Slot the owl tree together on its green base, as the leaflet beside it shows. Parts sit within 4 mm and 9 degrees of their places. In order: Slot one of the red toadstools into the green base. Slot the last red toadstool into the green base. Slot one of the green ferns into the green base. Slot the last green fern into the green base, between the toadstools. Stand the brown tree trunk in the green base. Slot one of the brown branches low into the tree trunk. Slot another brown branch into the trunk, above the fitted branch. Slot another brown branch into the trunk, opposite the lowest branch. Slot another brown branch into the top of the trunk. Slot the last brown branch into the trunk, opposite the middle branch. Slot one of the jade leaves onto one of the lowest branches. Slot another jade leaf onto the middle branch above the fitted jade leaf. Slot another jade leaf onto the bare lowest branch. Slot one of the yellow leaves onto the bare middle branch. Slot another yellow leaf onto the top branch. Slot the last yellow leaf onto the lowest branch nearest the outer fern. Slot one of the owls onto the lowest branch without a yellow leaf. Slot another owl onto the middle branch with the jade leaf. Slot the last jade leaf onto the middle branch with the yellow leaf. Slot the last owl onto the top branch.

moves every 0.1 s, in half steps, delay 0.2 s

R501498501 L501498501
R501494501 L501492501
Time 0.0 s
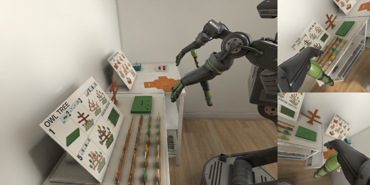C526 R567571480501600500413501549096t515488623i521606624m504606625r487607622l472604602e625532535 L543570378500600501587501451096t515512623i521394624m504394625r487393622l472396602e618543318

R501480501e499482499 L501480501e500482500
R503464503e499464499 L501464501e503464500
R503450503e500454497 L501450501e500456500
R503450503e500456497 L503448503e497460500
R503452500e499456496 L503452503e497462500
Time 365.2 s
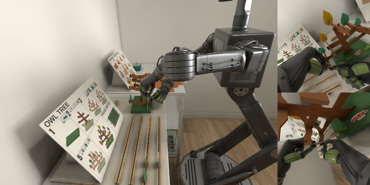C526 R522608453497471404428567482000t533578595i528611621m505540564r490537559l478537555e586589562 L506601452496600503599504487000t515462624i523449625m506449625r490457556l478459551e529536372

L501504501497500503500
R503496500i502497501 L504506502496498501500
R503498500 L504504502
R503502500 L503500500
R501506499i502495501 L501498499
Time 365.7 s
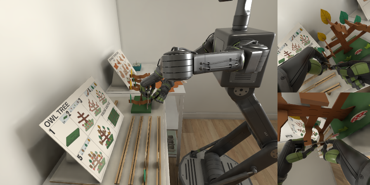C526 R522608454496471404428568482000t533578595i528612621m505540564r490537559l478537555e586589562 L506602452495600501599505488000t515462624i524449625m506449625r490457556l478459551e528537374

R503508503 L501494499
R504508504i501497501
L503494500
Ri499502500
hold
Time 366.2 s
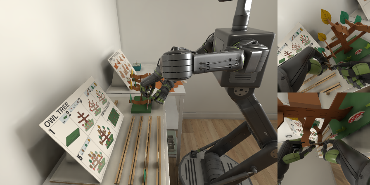C526 R522610454497471404428567482000t533578595i530607622m505540564r490537559l478537555e588591561 L506601452496600501599504488000t515462624i524448625m506449625r490457556l478459551e528536374

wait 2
R503498500i500501500
Lt501487496
R511496512 Lt500494498i499503499m500503498
R523492531 L500498500500502500500t500501500i500499500m500499500
R533484551 Lt500502500i500497500m500497500
R541474568500502503500 L503498500t500504500i500495500m500496500
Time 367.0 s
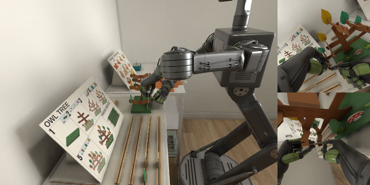C526 R524610456497471404428567482000t533578595i529610622m505540564r490537559l478537555e590590564 L506601452496600501599505488000t515462624i524448625m506449625r490457556l478459551e528536374

R539468581501508504500 L503496500499498501500t500510500i501487501m500487500r500501502l500501501
R530466592501512504500 L503496500t500508500i500489500m500489500r500501504l500501503
R523464596501514504500 L503484500t500504500i500493500r500503505l501503504
R521464597503514506500 L501466499r500501506l501501505e503476497
R522462594503514506500 L502450490e508470485
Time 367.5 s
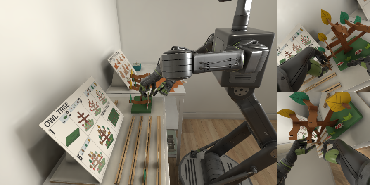C526 R532603477491472404426566488000t533578595i529610622m505540564r490537559l478537555e610582578 L506601452495600500599505488020t515472624i524436626m506436625r490458558l478460553e528536374

R520464593501516507500e587472518 L504440478r500500504l500500503e515468472
R510472573501514507500e568486508 L505458449m501500500e529480446
R497482544501510504500e535500500 L505490417r500500502l500500502e545502416
R484490512500506503500 L507514396e558518400
R479498489 L507522390r500500501e571526394
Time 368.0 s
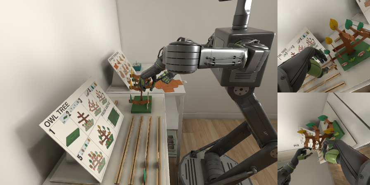C526 R535595500480474406421562500000t533578595i529610622m505540564r490537559l478537555e628575582 L507590445495600500599505488020t515471624i524436626m506435625r490460565l478461558e535530363

R484500482 L506522391501500501500e583526399
L507522393e595526405
R501500499 L509520394e601526418
L510518396
L509518394
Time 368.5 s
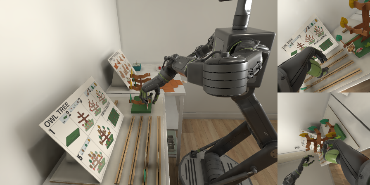C526 R532594499478474406421561501000t533578595i529610622m505540564r490537559l478537555e625577581 L508596416494600501599506488020t515471624i524436626m507435625r490460566l478461559e558537337

L509522394
L506522394
L506520394500502500500
L509520397
L508520400500500500500
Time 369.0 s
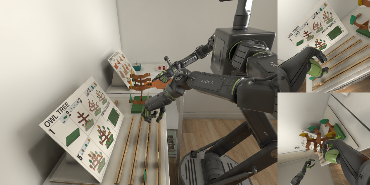C526 R532594499478474406421561501000t533578595i529610622m505540564r490537559l478537555e625577581 L510601387494600501599506488020t515471624i524436626m507435625r490460566l478461559e588545324

L506522413e565514497
L504526428
L502530455
L501532480
L502522496
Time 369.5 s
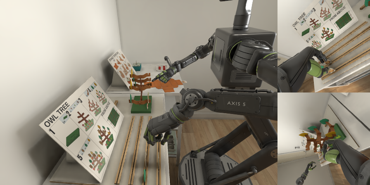C526 R532594499478474406421561501000t533578595i529610622m505540564r490537559l478537555e625577581 L511608364493600502599507488020t515471624i524436626m507435625r490460566l478461559e604547323

L501508501
hold
hold
L501500501
L500514503
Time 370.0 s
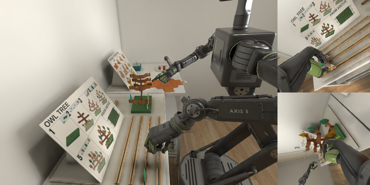C526 R532594499478474406421561501000t533578595i529610622m505540564r490537559l478537555e625577581 L511612362494600502599507488020t515471624i524436626m507435625r490460566l478461559e603547323

L500530503
L499538501
L500538500
L501530501
L501520501
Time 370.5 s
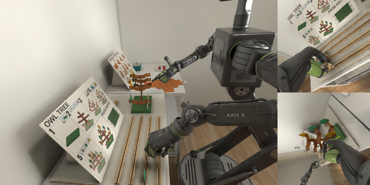C526 R532594499478474406421561501000t533578595i529610622m505540564r490537559l478537555e625577581 L511620363494600502599506488020t515471624i524436626m507435625r490460566l478461559e600547323

L501510501
hold
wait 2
Lt500495500i500506500m500505500
hold
Li500506500m500506500
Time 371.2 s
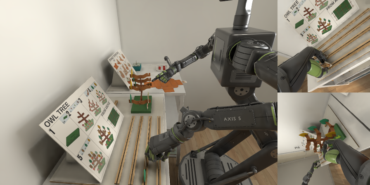C526 R532594499478474406421561501000t533578595i529610622m505540564r490537559l478537555e625577581 L511623363494600502599507488020t515471624i524436626m507435625r490460566l478461559e598546323

Lt500496500i500506500m500506500
Lt500496500i500506500m500506500
Lt500496500i500506500m500506500
Lt500496500i499505499m500506499
Lt500496500
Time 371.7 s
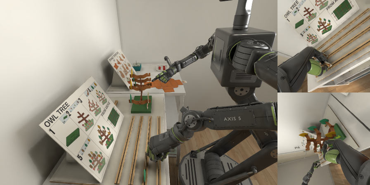C526 R532594499478474406421561501000t533578595i529610622m505540564r490537559l478537555e625577581 L511623363494600502599507488004t515464624i524446626m507445626r490460566l478461559e598546323

Lt500496499i499503499m499502499
Lt501491496i499505498m499503498r500500498l501500498
Lt502486494i498507497m499505497r500500497
Lm499506497l501500497
Lt501486495i498507497r500500497
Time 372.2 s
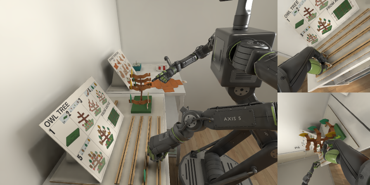C526 R532594499478474406421561501000t533578595i529610622m505540564r490537559l478537555e625577581 L511623363494600502599507488000t515462624i524448626m506448625r490460565l479461558e598546323

Lr500500497l500500498
L500492500m500506497l500500498
L500480500r500500497l500500498
L501470501
L501464501r500499497l500499498
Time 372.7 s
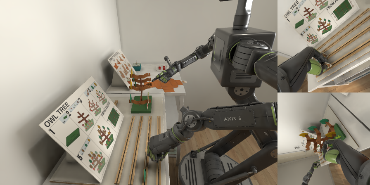C526 R532594499478474406421561501000t533578595i529610622m505540564r490537559l478537555e625577581 L511622363494600502599507488000t515461624i524448625m506448625r490460561l479461555e599546323

L501466501
L501474501
L501484501r499499498l500499498
L500492500e501506501
L500496500e503506500
